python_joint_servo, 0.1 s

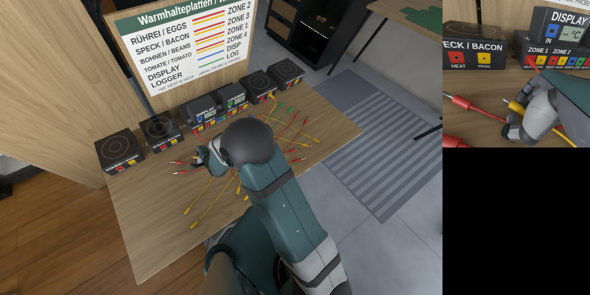R joints -76 51 118 -37 45, 160 546 802, -34 40 -85, 75 66 1, 12, tips 18 28 107, 18 66 108, 6 43 75. Torso joints 646. Base. Head 42 62. Camera -13 215 1579, 35 31 -88, 67 -75 0
arm.servo_j([-1.327, 0.897, 2.056, -0.637, 0.790])
arm.gripper.move(0.012)
arm.move_thumb(0.018, 0.028, 0.107)
arm.move_index(0.018, 0.066, 0.108)
arm.move_middle(0.006, 0.043, 0.075)
torso.move(0.646)
base.move(0.000, 0.000, 0.000)
head.move(0.730, 1.083)

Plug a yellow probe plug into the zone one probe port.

arm.servo_j([-1.328, 0.914, 2.064, -0.659, 0.807])
arm.gripper.move(0.005)
arm.move_thumb(0.018, 0.033, 0.107)
arm.move_index(0.018, 0.061, 0.108)
arm.move_middle(0.006, 0.043, 0.074)
head.move(0.728, 1.083)
